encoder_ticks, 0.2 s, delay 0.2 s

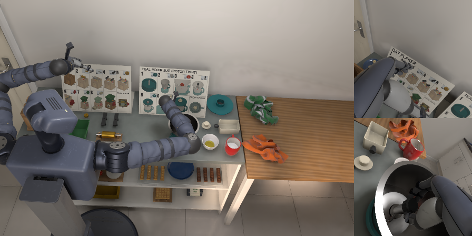R joints 60 66 -72 96 52 -111 137, 461 -490 124, 0 -1 -100, -35 -94 1, 25, tips 15 26 124, 24 66 126, 6 66 125, -10 43 56, -22 42 51. L joints 98 27 -70 111 -126 98 -37, 570 26 449, 47 -59 -66, -67 -73 17, 96, tips 15 12 123, 21 -106 124, 4 -106 125, -13 -107 122, -28 -104 102. Torso joints 792. Base. Camera -536 -444 1460, 63 0 -78, 5 -100 5
2736,2798,1234,3142,2645,788,3603,25,15,26,124,24,66,126,6,66,125,-10,43,56,-22,42,51,3158,2360,1251,3314,614,3167,1622,96,15,12,123,21,-106,124,4,-106,125,-13,-107,122,-28,-104,102,792,0,0,2048

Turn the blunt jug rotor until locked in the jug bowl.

2735,2799,1233,3143,2643,789,3600,28,15,24,124,24,68,126,6,68,125,-10,43,56,-21,41,51,3158,2359,1251,3314,614,3167,1623,96,15,12,123,21,-106,124,4,-106,125,-13,-107,122,-28,-104,102,792,0,0,2048
